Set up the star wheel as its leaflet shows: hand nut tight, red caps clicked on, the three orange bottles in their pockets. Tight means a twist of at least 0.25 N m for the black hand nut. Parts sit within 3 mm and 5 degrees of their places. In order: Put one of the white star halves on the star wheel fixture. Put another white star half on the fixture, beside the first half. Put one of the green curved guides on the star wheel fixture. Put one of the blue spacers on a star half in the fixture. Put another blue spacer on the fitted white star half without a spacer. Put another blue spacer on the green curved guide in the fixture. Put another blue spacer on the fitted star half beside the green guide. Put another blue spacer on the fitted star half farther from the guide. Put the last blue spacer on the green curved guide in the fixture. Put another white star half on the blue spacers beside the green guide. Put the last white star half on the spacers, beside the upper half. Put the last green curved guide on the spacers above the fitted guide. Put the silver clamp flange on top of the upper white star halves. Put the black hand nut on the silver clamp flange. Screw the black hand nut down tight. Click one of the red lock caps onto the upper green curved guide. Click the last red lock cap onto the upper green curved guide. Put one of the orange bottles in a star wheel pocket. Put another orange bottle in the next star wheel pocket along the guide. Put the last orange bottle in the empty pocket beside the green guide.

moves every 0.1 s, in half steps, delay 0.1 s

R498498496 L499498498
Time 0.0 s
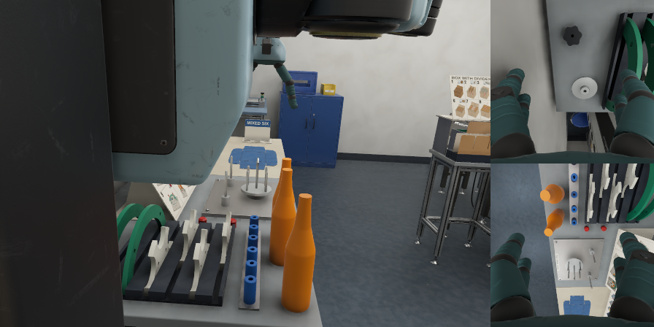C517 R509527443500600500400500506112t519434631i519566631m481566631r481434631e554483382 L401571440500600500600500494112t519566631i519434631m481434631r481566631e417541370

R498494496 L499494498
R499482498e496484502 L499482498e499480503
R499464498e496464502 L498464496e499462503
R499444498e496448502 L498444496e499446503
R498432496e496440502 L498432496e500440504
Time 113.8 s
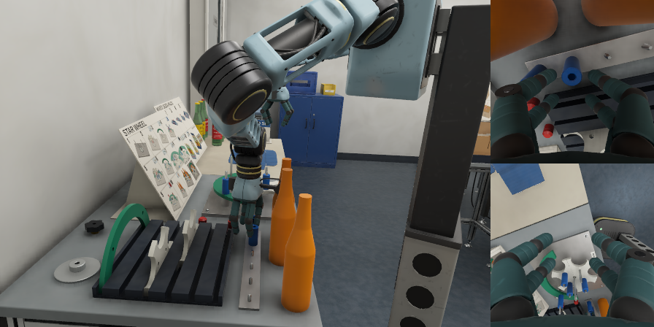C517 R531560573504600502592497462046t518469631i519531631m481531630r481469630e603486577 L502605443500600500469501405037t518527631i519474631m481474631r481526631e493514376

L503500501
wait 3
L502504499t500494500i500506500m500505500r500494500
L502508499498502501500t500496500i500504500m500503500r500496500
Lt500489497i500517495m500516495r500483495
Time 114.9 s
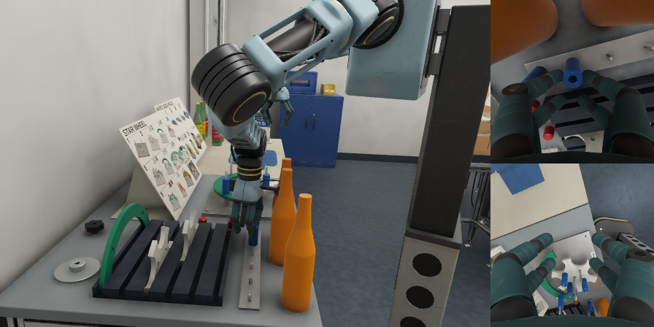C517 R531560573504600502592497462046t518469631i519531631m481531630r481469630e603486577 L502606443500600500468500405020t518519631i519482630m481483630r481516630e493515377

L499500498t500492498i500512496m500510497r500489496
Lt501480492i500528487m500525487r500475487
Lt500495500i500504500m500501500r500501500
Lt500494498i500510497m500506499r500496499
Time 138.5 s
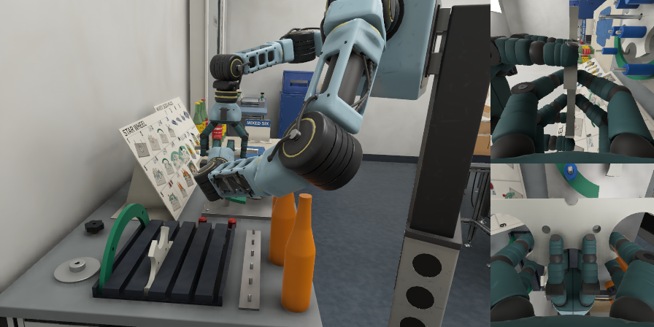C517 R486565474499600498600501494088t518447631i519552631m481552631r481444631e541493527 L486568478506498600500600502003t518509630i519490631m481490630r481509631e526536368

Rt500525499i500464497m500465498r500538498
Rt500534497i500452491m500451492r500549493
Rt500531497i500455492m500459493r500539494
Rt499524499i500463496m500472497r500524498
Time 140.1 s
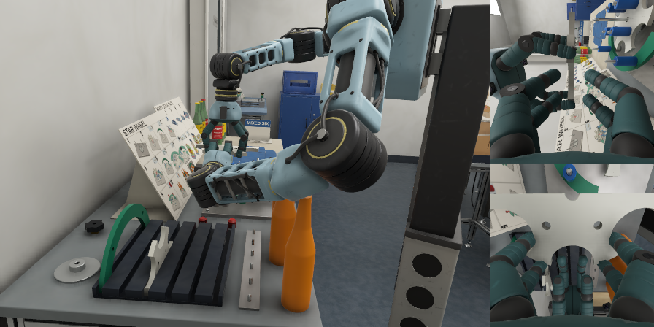C517 R486564475499600498600500492083t520451631i519550632m481541632r481459632e541493527 L485567463509501600499600499028t518522631i519478631m481478631r481523631e533535363

R511510539500538500500t498511501i501484501m501497500r501500500 L478512453471530509500
R513512547500544500500t498508501i501488501m501502500r501495500 L475512461467532511500
R514512549500546500500t498507501i501491501m501504500r501495500 L474512463466534511500
R514512549500546500500t499508501i501488501m501501500r501498500 L475510465466534511500
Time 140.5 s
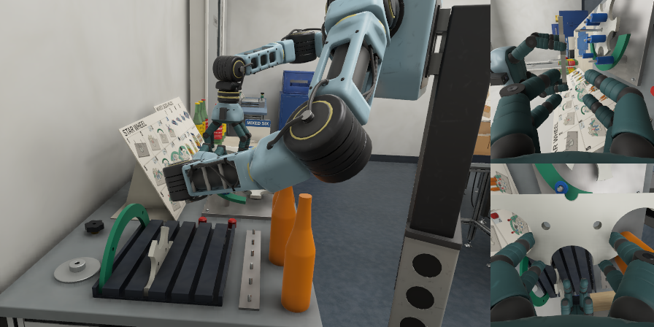C517 R487566481499600498596501471085t519450631i519550632m481543632r481455632e542493532 L482570455524516596493599485028t518522631i519478631m481478631r481522631e526530360

R514512549500548500500t499513501i501480500m501494500r501507500 L477512464464534512500
R516512548502548499500t500519500i501472499m501482499r501518499 L477510464464534512500
R514512549502548499500t500522499i501467497m501477498r501522498 L477512464465534514500
R514512549501548497500i501468498m501479499r501519499 L475512465467534515500
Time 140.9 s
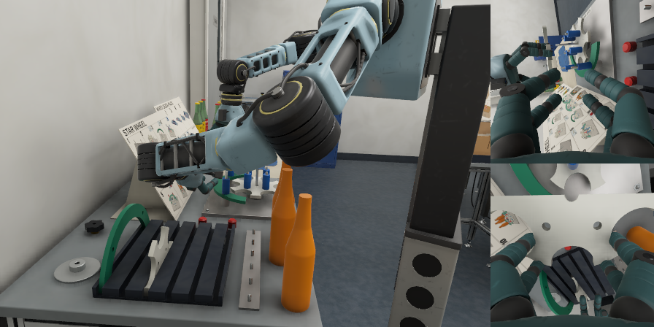C517 R489568489498600499584501446084t519450631i519550632m481544632r481455632e545494538 L478572448540536584482593469028t518522631i519478631m481478631r481522631e516524361

R514512549499548498500t499517500i501473499m501484499r501514500 L477512464469534519500
R514512549499548498500t499513500i501479500m501490500r501507500 L478512466471534522500
R515512551500546500500t499510500i501484500m501495500r501502500 L478510466472534524500
R516512550502546499500t499508501i501487501m501498500r501499500 L478510466472534526500
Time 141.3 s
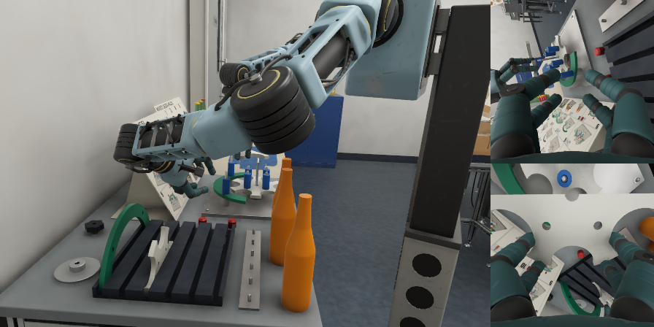C517 R490571497499600499567500425084t519450631i519550632m481544632r481456632e548495543 L474575442550554568466584458028t518522631i519478631m481478631r481522631e508521364

R516512550502546499500t499508501i501489501m501500500r501498500 L478510466475534527500
R516512548499548498500t499507501i501490501m501500500r501498500 L480512465476534529500
R514512549499548498500t499508501i501488501m502499500r502500500 L480512465476534529500
R514512549499548498500t499512501i502482500m502494500r502505500 L480512465476534529500
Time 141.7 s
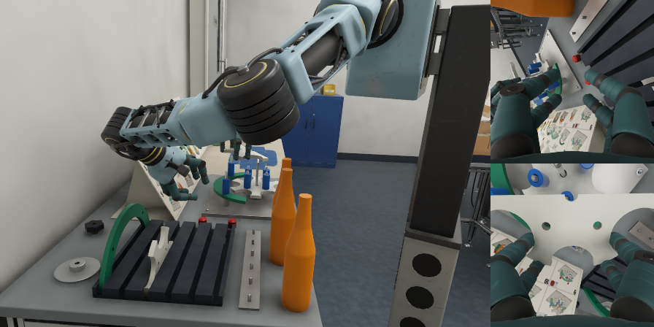C517 R492573505499600499544500410085t519449631i519551632m481545632r481454632e552495548 L470577436552570549446571456028t518522631i519478631m481478631r481522631e503519367

R514512549500548500500t499514501i502479500m502491500r502508500 L479512468476534529500
R514512549500548500500i502478500m502490500r502509500 L480514467476534529500
R514512549500546500500t499513501i502481501m502492501r502507501 L480514467478534530500
R513512547500546500500t499511501i502483501m502493501r502505501 L480512467482534533500
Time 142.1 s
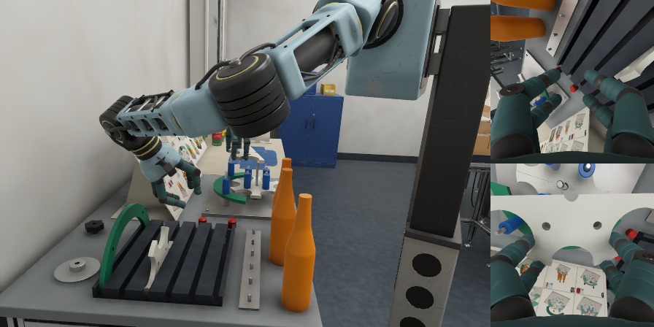C517 R494575513499600499518499402084t519450631i519550631m481544632r481455632e555496553 L466580430547583529427556460028t518522631i519478631m481478631r481522631e500517369

R512510541502540499500i502484501m502495501r502504501 L480512465486534533500
R511506533502530499500i502483501m502493500r502505500 L481512465489534534500
R509504520500520500500t499516501i502476500m502489500r502510500 L483514464492534535500
Rt499518500i502473499m502485499r502513500 L483514464493534536500
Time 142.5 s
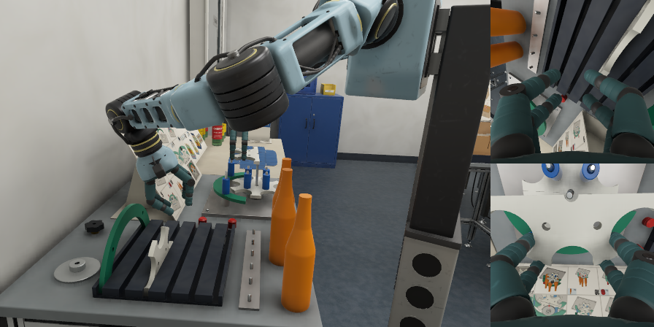C517 R495577519499600500497500400084t518450631i519550632m481545632r481455632e558497556 L462583424536592514412538472028t518522631i519478631m481478631r481522631e499515368

R504500505500504500500i502473499m502485499r502513500 L483514464493534536500
Rt499516501i502475500m502486500r502512500 L481512465493534536500
Rt499515501i502477500m502488500r502510500 L481512465493534536500
Rt499514501i502479500m502490500r502509500 L482512466492534535500
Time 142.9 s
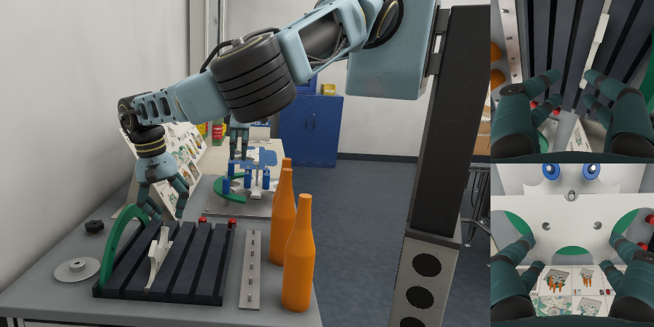C517 R496577520499600500494500400084t518450631i519550632m481544632r481455632e559497556 L458586417518598505402518489028t518522631i519478631m481478631r481522631e501511363

Ri502479500m502490500r502508500 L486512469494530529500
Ri502478500m502489500r502509500 L490508478495522522500
Rt499515500i502477500m502489500r502510500 L496506486498514514500
Ri502477500m502489500r502510500
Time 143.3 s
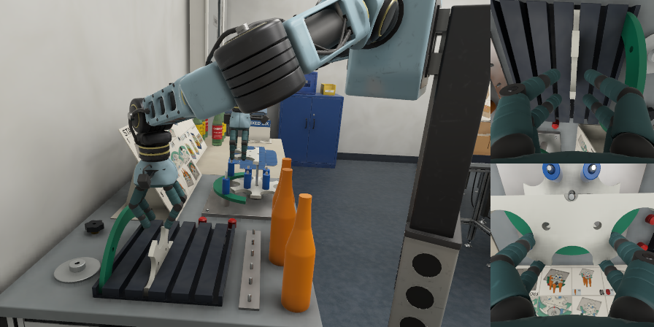C517 R496577520500600500494500400084t518450631i519550632m481544632r481455632e559497556 L455588413503600500400503504028t518522631i519478631m481478631r481522631e503508359

Ri502477500m502489500r502510500 L501500497
Ri502478500m502489500r502510500
Rt499514501i502479500m502490500r502509500
Ri502480500m502491500r502508500
Rt499513501i502481500m502492500r502506500 L503500501499500503500
R500506500499502498500i502481500m502492500r502507500 L504508500500500504500
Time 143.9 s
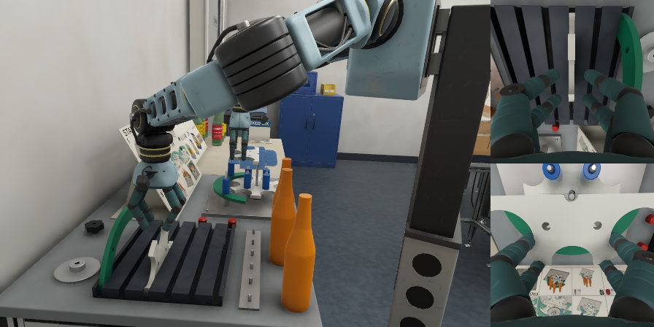C517 R495577520500600500494500400084t518450631i519550632m481544632r481455632e559497556 L455588412500600500400500506028t518522631i519478631m481478631r481522631e503507358

R496516502498502496500i502480500m502491500r502508500 L504522500501500506500
R496536502t499514501i502478500m502490500r502509500 L504540498
R498552501i502478500m502490500r502509500 L502556499500500504500
R502556499i502478500m502490500r502509500 L503564501
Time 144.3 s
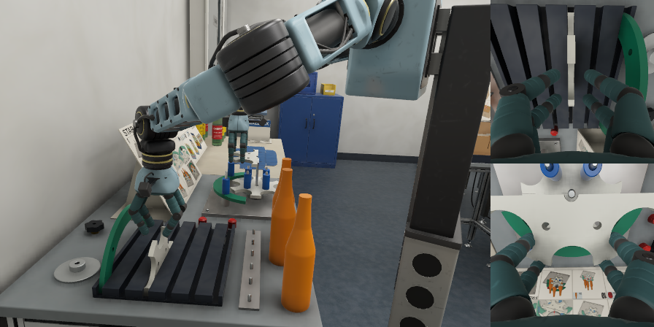C517 R495581520501600499493499400084t518450631i519550632m481544632r481455632e558499555 L455592412498600500400498506028t518522631i519478631m481478631r481522631e503508359

R503550501500500500500i502478500m502490500r502509500 L504568500t500496500i500505500m500505500r500495500
R503538501t499515500i502478500m502489500r502509500 L504558500
R503526501i502478500m502489500r502509500 L504546500t500496500i500505500r500495500
Ri502478500m502490500r502509500 L504528500t500496500i500505500m500505500r500495500
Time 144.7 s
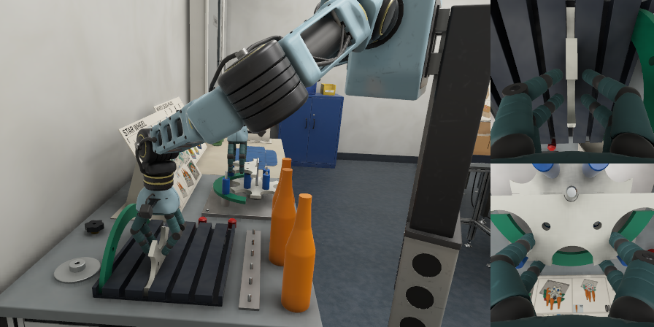C517 R494589520502600499493499400084t518450631i519550632m481544632r481455632e557503552 L455603412497600500400497506021t518519631i519482631m481482631r481519631e504514362

R503506501t500514501i502478500m502490500r502508500 Lt500496500i500505500m500504500r500495500
Rt500513501i502480500m502491500r502507500 Lt500496500i500505500m500504500r500495500
Ri502481500m502493500r502506500 Lt500496500i500505500m500504500r500495500
Rt499512501i502481501m502493500r502506500 Lt500496500i500505500m500504500r500495500
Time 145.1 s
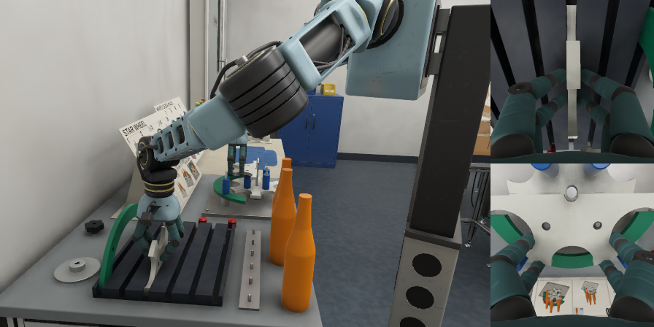C517 R494590520502600499493499400084t519450631i519550632m481544632r481455632e557504551 L455606412497600500400497506011t518514631i519487631m481486631r481514631e504516363

Ri502481501m502493500r502506501 Lt500496500i500505500m500504500r500495500
Ri502481501m502493500r502506501 Lt500496500i500500499m500505500r500499500
Rt499513501i502480500m502492500r502507500 Lt500495498i500509496m500508497r500491496
Rt500507501i501490501m501496500r501503500 L501492502t500486493i500524487m500523488r500476487
R503502501t501500500i500501500m500501500r500500499 L503480501t500478486i500536475m500534476r500464475
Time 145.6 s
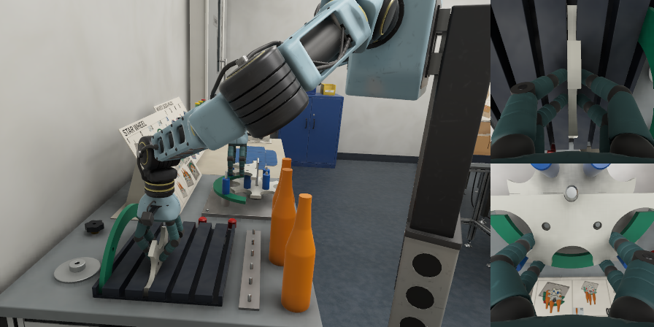C517 R494590520502600499493499400084t518450631i519550632m481544632r481455632e557504551 L455606412497600500400497506007t518511631i519488631m481489632r481512632e504516363

Rt500498500i500502500m500502500r500498500 L503456501t500476485i500538473m500536473r500463473
Rt500496500i500504500m500504500r500496500 L502430499t500477486i500537473m500535474
R504492500t499490500i500509500m500513500r500487500 L505416502501498497500r500464474
R504476500t499490500i500511500m500516499r500485499 L511414506501492493500
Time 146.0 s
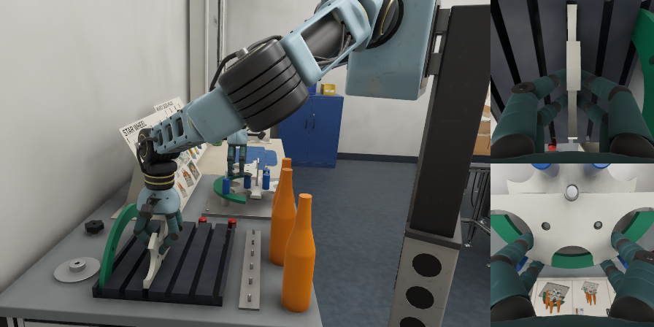C517 R494591520502600499493499400090t519447631i519553631m481546632r481453632e557505551 L455600412497600500400497506003t518509630i519490631m481490630r481510631e504513361

R504452498t500495500i500506500m500512499r500489499e499470512 L522428514502486486500
R502428499500498500500i500501500r500495499 L533446524504478476500
R500418491500490500500m500501499 L541464532506472471500
R500424480500480500500 L545476536506468466500
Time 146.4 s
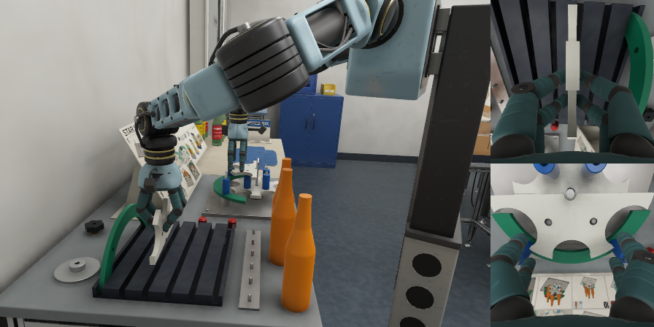C517 R495585520501600499494499400106t519439631i519562632m481560631r481440631e557501553 L458588414503600501400503499003t518509630i519490631m481490630r481510631e503507358

R497440469500468500500t500494500i500505500m500506500r500494500 L548482537507466464500
R494458459500460500500 L548482537507464464500
R493470452500454500500 L549482535507464464500
R493474451500452500500t500499500 L549482535507464464500
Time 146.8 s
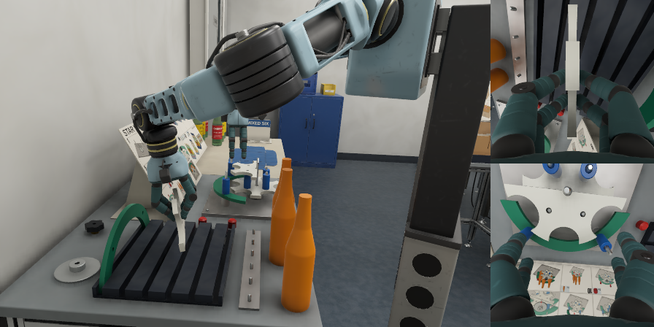C517 R494574516501600499508499400112t519435631i519564632m481564631r481436631e556495554 L465585420521597507404522481003t518509630i519490631m481490630r481510631e502510361

R494476450500450500500 L550484536509466463500
R494476450500450500500 L548484537510466465500
R494478450500450500500 L545484541513466465500
R493478451500450500500 L540484543516466468500
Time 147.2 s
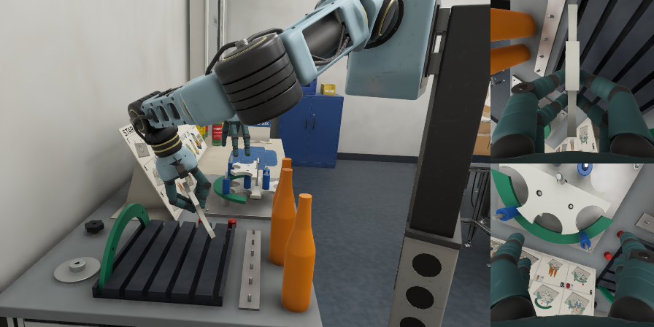C517 R492570507501600500536499407112t519434631i519566632m481566631r481434631e552494550 L473582426538591518416542465003t518509630i519490631m481490630r481510631e503512362

R492476449501450502500 L535482548519464469500
R492476449499450503500 L532482549522464470500e508510498
R494476450498450501500 L530482550522464472500e509508496
R494478450498450501500 L528482551525464473500
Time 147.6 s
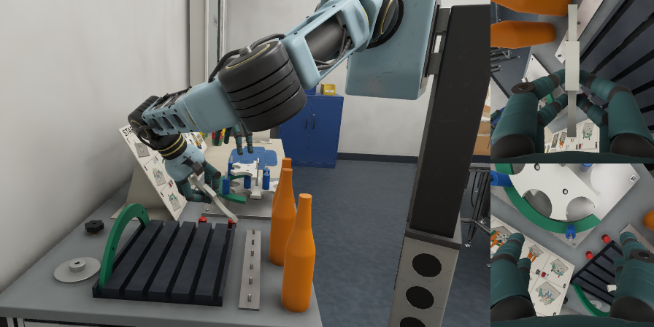C517 R490566499501600501561500420112t519434631i519566632m481566631r481434631e549492545 L479580434548581535433559455003t518509630i519490631m481490630r481510631e504514362

R494478450500450500500 L529482553525464473500
R493478451501450502500 L529484553525464473500
R494476450501450502500 L527484554526466475500
R494476450498450501500 L526484552526466475500t500478488m500535474
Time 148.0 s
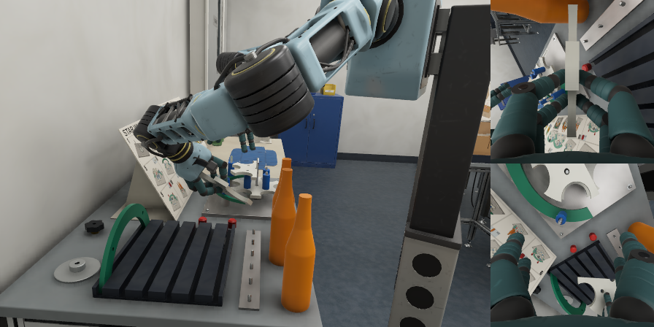C517 R489563491501600501581500441112t519434631i519566632m481566631r481434631e545491540 L483577443550567555453574452003t518509630i519490631m481490630r481510631e507515360

R494476450498452501500 L522484553529466478500
R493476451498452501500 L516484554531464481500
R494478450498452501500 L509486558533464485500
R493478452501452502500 L505486559534464487500
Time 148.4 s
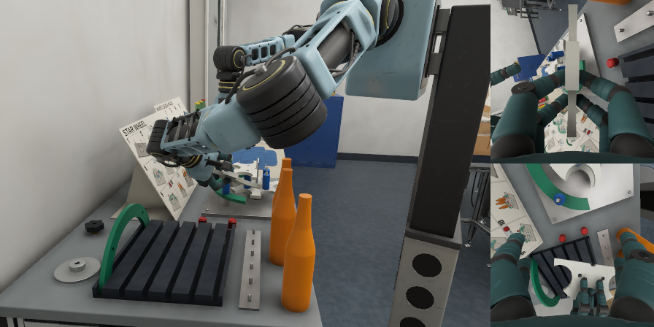C517 R488559482501600500594500465112t519434631i519566632m481566631r481434631e543490534 L486574452545551573472586457003t518509630i519490631m481490630r481510631e511519360

R496480458501458502500 L505486559534464489500
R497484469501468502500 L503486560535464490500
R500490480498480501500 L503486560535464490500e548548518
R502494490 L503486560535464490500
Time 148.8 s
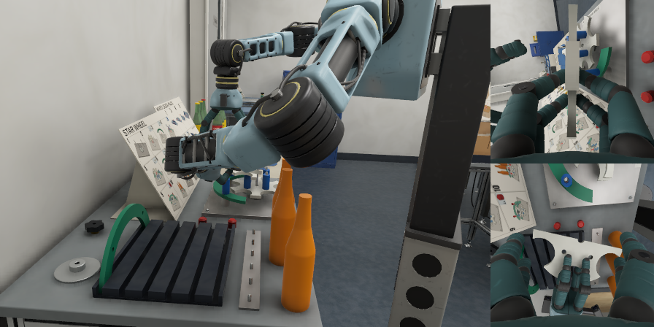C517 R486556475500600501599500489112t519434631i519566632m481566631r481434631e540489528 L486571462532533589486594470003t518510630i519490631m481490630r481510631e517526361

L503486560534464489500
L505488559533464489500
L504490551529468491500
L504492538522476494500
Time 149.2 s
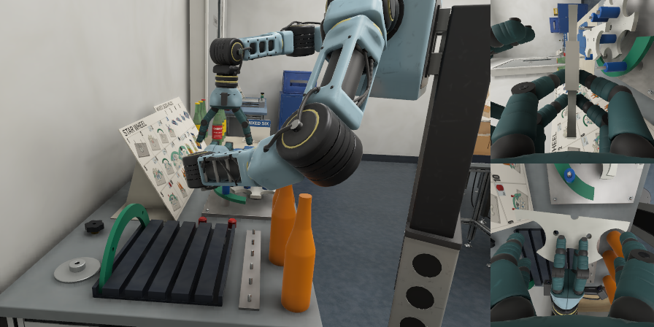C517 R486556474500600500600500494112t519434631i519566632m481566631r481434631e540489527 L486569472515513598497599488003t518510630i519490631m481490630r481510631e526534365

L505494524514484496500
hold
hold
hold
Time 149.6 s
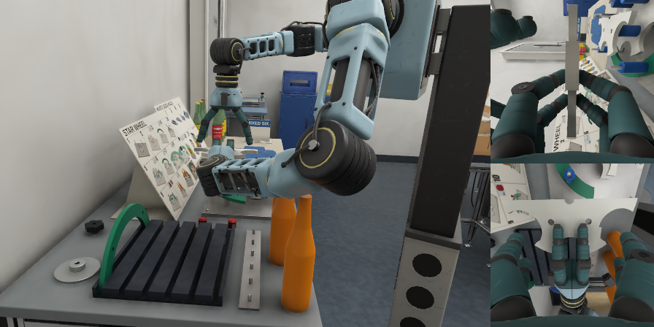C517 R486556474500600500600500494112t519434631i519566632m481566631r481434631e540489527 L486568477504503600501600497003t518510630i519490631m481490630r481510631e532539370

hold
R500508500498498501500 L503498501
R498520501496498500500
R498536501495496498500
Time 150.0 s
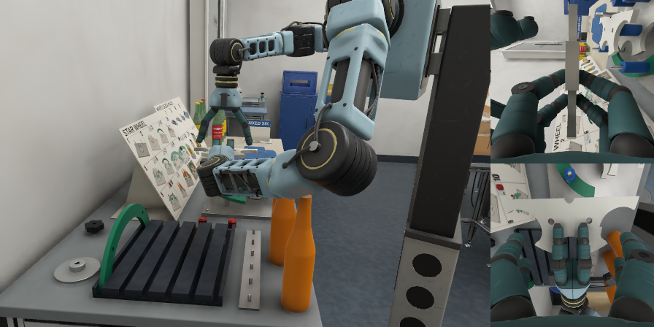C517 R486556474500600499600500494112t519434631i519566632m481566631r481434631e540489527 L486568477504502600501600498003t518510630i519490631m481490630r481510631e533539370

R500546500t500506500i500494500m500494500r500506500
R502546499t500512500i500488500m500488500r500512500
R502538499 Lt500479488i500536474m500536473
R504524498t500511499i500490499m500490499r500511499
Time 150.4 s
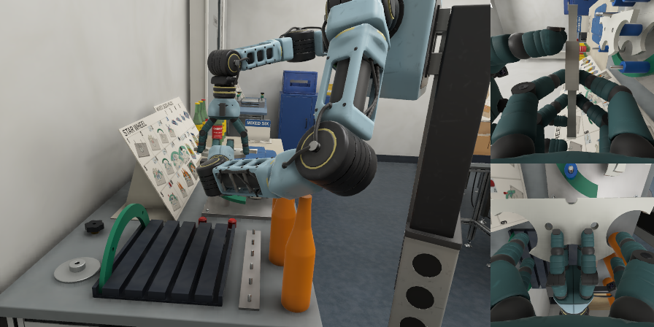C517 R485563474501600497600498496100t519442632i519559632m481559632r481441632e540493526 L486568478504503600501600497003t518510630i519490631m481490630r481510631e533539370

Rt500504499i500491499m500491499r500509499
Rt500504500i500497500m500496500r500504500
R503500503i500501500m500499500r500501500
Rt500513501i500485501m500485501r500516501
Rt500523500i500467499m500468499r500532499
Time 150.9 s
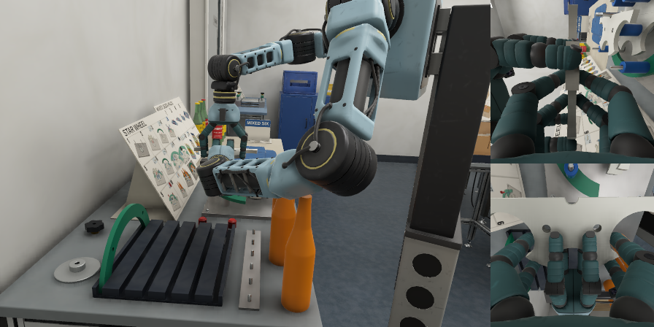C517 R485566473501600497600499496087t519449631i519552631m481552631r481448631e540494525 L486568478504503600501600497003t518510630i519490630m481490630r481510631e533539370

Rt500528498i500458495m500458495r500541495
Rt500525499i500463497m500467497r500531497
Rt499519500i500472499m500480499r500518499
Rt498513500i500480500m500491500r500507500
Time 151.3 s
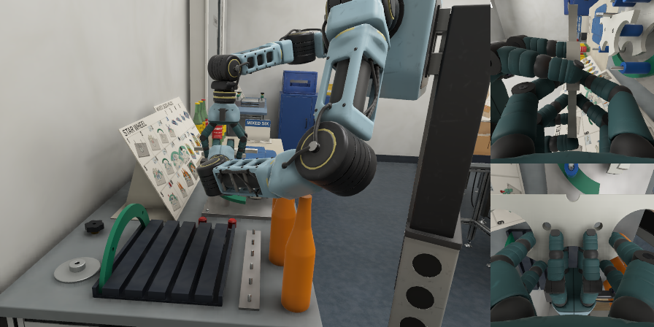C517 R485566473501600497600499496083t520451631i519550632m481543632r481459632e540494525 L486568478504502600501600498003t518510630i519490630m481490630r481510631e532540370

Rt498508501i500488501m500499500r500499500 Lt500489495i500520490m500520489r500480489
R503496503t498506501i500492501m500503500r500496500 L501496497t500499500i500499500m500499500r500499500
R503494503t499504501i500494501m500506500r500494500 L502494499t500502500i500498500m500498500r500502500
R503492503m500505500 L502492499t500504500i500496500m500496500r500504500
R503494503t499509501i500487501m500496500r500504500 L503492492t500510500i500490500m500490500r500511500
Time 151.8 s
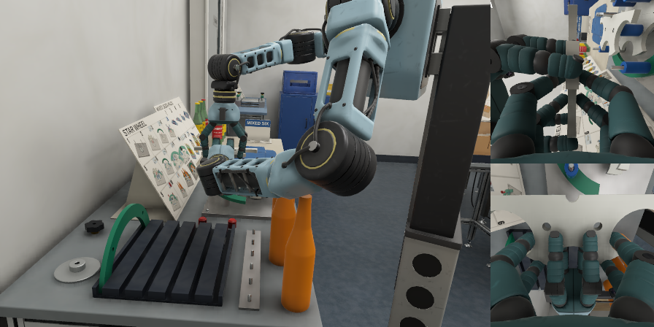C517 R485565473501600497600499496085t519450631i519551632m481547632r481453632e540494525 L486567478504502600501600497008t518512630i519488631m481488631r481512631e532539370

Rt499515500i500479500m500484500r500516500 L502494479t500512500i500490500m500490500r500512499
Rt500523499i500466497m500471497r500529497 L500496458t500508501i500492500m500492500r500508500
Rt500524499i500464497m500469497r500530497 L499496432t500503501e511476462
R505498502498498501500t500521499i500468498m500476498r500522498 L496498416498504501500m500499500e506466455
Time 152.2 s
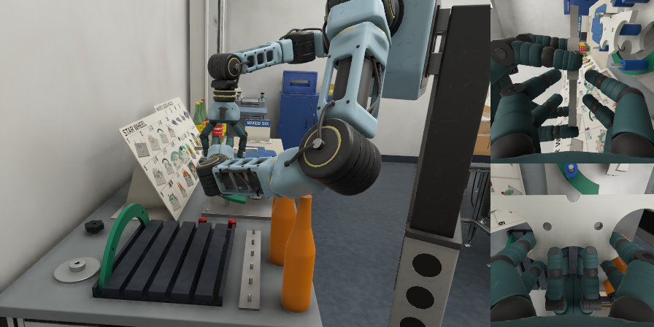C517 R485565474501600497600499496083t519451631i519551632m481544632r481458632e540494526 L486566474504503600501600497028t518523631i519479631m481479631r481522631e533538368

R510500507500492500500t498515500i500476500m500487500r500510500 L490498412494508505500e494462454
R519502518500484500500t498511500i501483500m501495500r501501500 L480500423486514509500t500498499i500504499m500503499r500496499e474460463
R530506528501472502500t498508501i501488501m501500500r501497500 L470502439480522514500t500492498i500512497m500511497r500488497e450458472
R538510540501462502500t498506501i501492501m501503500r501494500 L462504451474528516500t500497499i500504499m500504499r500496499
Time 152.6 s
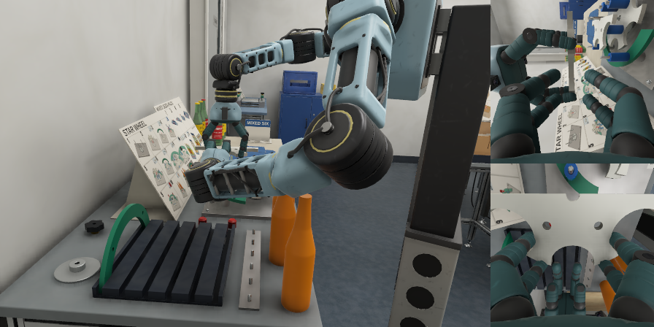C517 R487565475501600497600499501084t520450631i519551632m481543632r481458632e541494527 L484567460508508599498600493026t518522631i519479631m481479631r481521631e533532360

R545512545500456500500t498505501i501493501m501504500 L457506458471530518500t500492498i500510497m500510497r500490497
R546512547502454499500t498507501i501491501m501500500r501499500 L455506459467530520500t500503501i500495502m500496502r500504502
R548510546502454499500t499512500i501483500m501492500r501508499 L456506461467530520500
R548510546502452499500t500518500i501473499m501480499r501520499 L456504461467532520500r500506502
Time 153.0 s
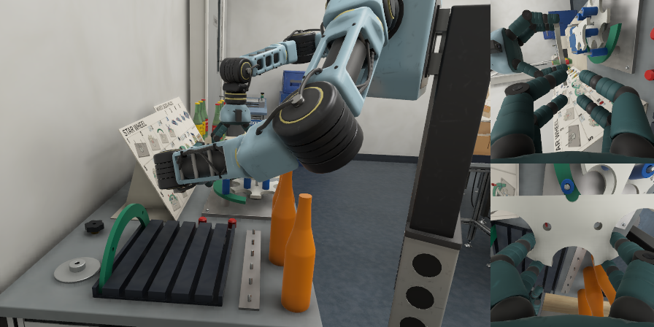C517 R493567482501600498597500525085t518450631i519552632m481547632r481454632e544493536 L477568453523525594485596478015t518517630i519485630m481485629r481515630e522526358

R549512548502452499500t500522499i501466498m501474498r501525498 L457504460467532520500
R549512548500452500500t500519500i501470499m501478499r501521499 L456506461468532521500
R549512548500452500500t499515500i501476500m501485500r501512500 L456506461469530523500m500499500
R548512546500452500500t499511501i501482501m501493500r501504500 L456506463472530526500
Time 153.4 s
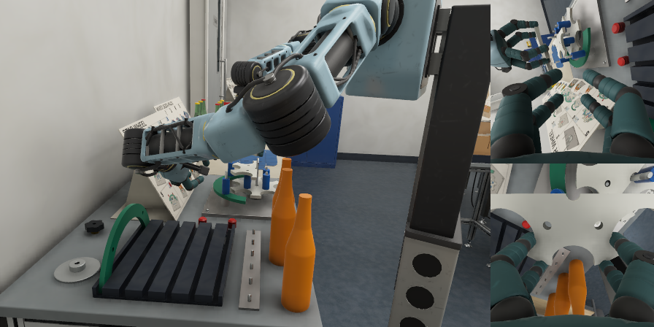C517 R500569490501600498586500550083t520451631i519551631m481543632r481459632e549493545 L469570446535544583470589466024t518520631i519480631m481481631r481520631e512521360

R548512546502452499500t498508501i501487501m501498500r501498500 L458504462473530528500
R548512546502454499500t498506501i501490501m501501500r501496500 L458506462477530531500
R548512546502454499500i501490501m501501500r501498500 L458506462477530531500
R549512548500454500500t499512500i501484501m501496500r501503500 L458506462478532532500
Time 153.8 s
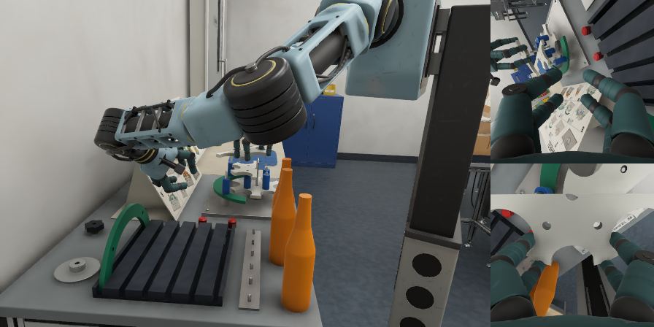C517 R508571497501600499570500572085t519450631i519551631m481545632r481456632e554492552 L462572439540561569451577460024t518520631i519480631m481480631r481520631e505518364

R549512548500452500500t499517500i501476500m501487500r501513499 L460506461478532532500
R549514548500452500500t500519500i501472500m501483500r501517499 L459506464478532532500
R548514546500452500500t500516500i501475500m501485500r501514499 L459506464478532532500
R548514546500454500500t499513500i501479500m501489500r501509500 L461508463480530533500
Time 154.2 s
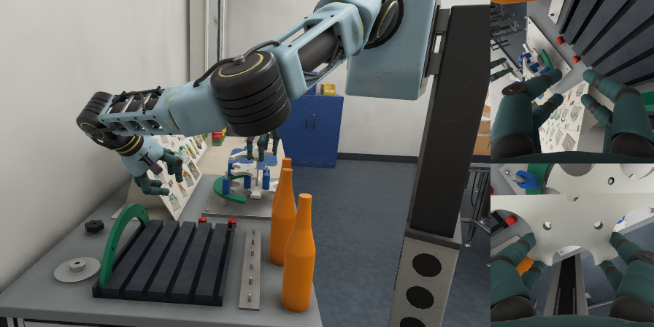C517 R515574505501600499548500588084t519451631i519551632m481544632r481457632e561491559 L455573432539575553431562462024t518520631i519480631m481480631r481520631e501516367

R548512546501454502500t499511501i501482501m501493500r501506500 L461508463483530534500
R548512546501454502500t499510501i501485501m501496500r501503500e539486528 L461508463486530537500
R545510545501454502500t499509501i501487501m501497500r501502500 L460506461491532537500
R540510539500460500500i501487501m501497500r501502500 L460506461492532539500
